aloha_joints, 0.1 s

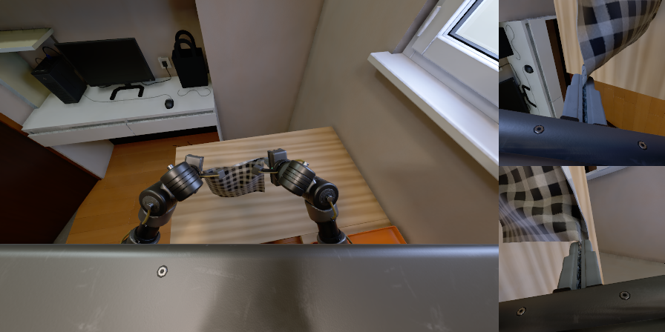R joints 6 2 -23 132 -38 -88 -42, 467 -68 324, 70 26 -66, 65 14 74, 2. L joints 8 14 -28 141 -24 -114 -48, 427 186 328, 62 13 -77, -78 19 -59, 2. Torso joints 943. Base. Head 0 58. Camera 119 1 844, 53 0 -85, 0 -100 0
[0.148, 0.238, -0.490, 2.463, -0.420, -1.991, -0.833, 0.02, 0.102, 0.043, -0.393, 2.307, -0.668, -1.533, -0.731, 0.02, 0.943, 0.000, 0.000, 0.000, 0.000, 1.014]

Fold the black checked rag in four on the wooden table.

[0.069, 0.011, -0.246, 2.461, -0.742, -2.020, -0.915, 0.04, 0.099, 0.034, -0.395, 2.304, -0.665, -1.532, -0.733, 0.04, 0.943, 0.000, 0.000, 0.000, 0.000, 1.013]
